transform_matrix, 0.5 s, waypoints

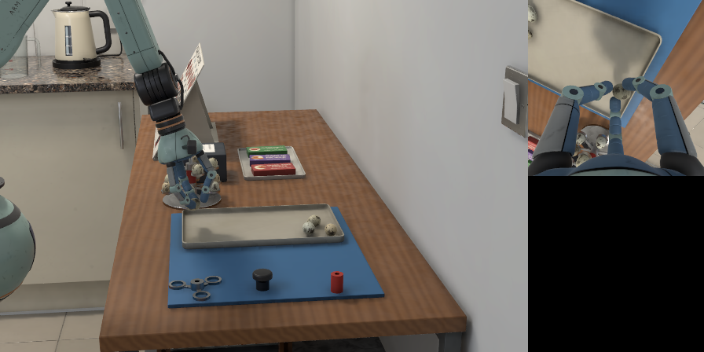R 404 -118 82, 18 -27 -94, -75 58 -31, 20, tips 0 -14 145, 18 9 147, -18 9 146. Base. Camera -391 -1524 637, 54 79 -30, 82 -57 -1
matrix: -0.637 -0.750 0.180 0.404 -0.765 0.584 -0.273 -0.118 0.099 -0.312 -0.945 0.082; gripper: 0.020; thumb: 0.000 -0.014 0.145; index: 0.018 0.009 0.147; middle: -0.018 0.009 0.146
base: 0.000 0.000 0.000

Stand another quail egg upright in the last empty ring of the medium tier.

matrix: -0.687 -0.649 0.326 0.412 -0.650 0.347 -0.676 0.018 0.326 -0.677 -0.660 0.163; gripper: 0.006; index: 0.015 0.009 0.146; middle: -0.015 0.009 0.145
